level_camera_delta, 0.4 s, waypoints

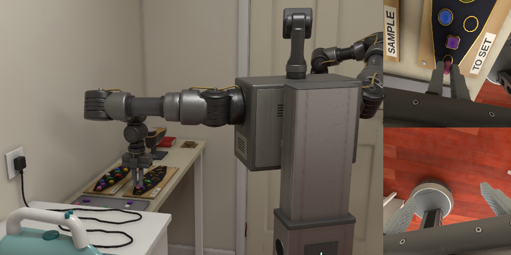R 551 456 1874, 0 100 0, 98 0 19, 110. L -221 628 1596, -1 100 0, 97 1 -23, 13. Base. Camera 679, 0 24 97, 100 2 0

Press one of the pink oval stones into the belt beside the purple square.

R500500500 L501505501500500500487 B500500500
